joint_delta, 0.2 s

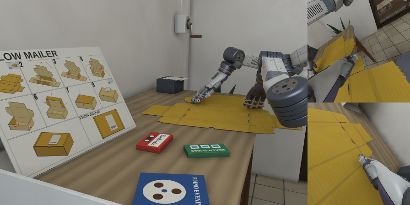R joints 52 31 -56 95 47 -78 24, 582 -106 787, -15 -8 -99, 88 44 -17, 29, tips 55 104 74, 27 142 99, 4 153 102, -17 145 97, -39 119 90. L joints 51 31 -71 122 56 -77 8, 380 5 787, -4 16 -99, -28 94 16, 29, tips 55 -104 75, 27 -144 97, 6 -153 102, -18 -145 97, -39 -121 87. Torso joints 612. Base. Camera 352 1092 1079, 40 -89 -24, -91 -41 0

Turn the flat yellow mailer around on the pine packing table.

R502497499492506498494498t499500500i500500500m503497503r500500500l499504495 L502498499495503496499499t500500500i500500500m499501502r500500501l500498498
